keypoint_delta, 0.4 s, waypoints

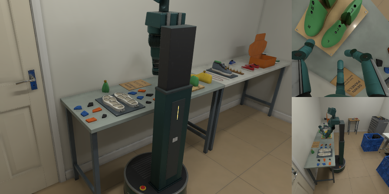R 235 602 1968, 18 98 -7, -67 7 -74, 66, tips 0 -82 152, 19 11 153, -18 11 152. Base. Camera 776, 1 42 91, 100 -3 0

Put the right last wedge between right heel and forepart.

R355490462457504533498503515t500500500i500500500m500500500 B500500500
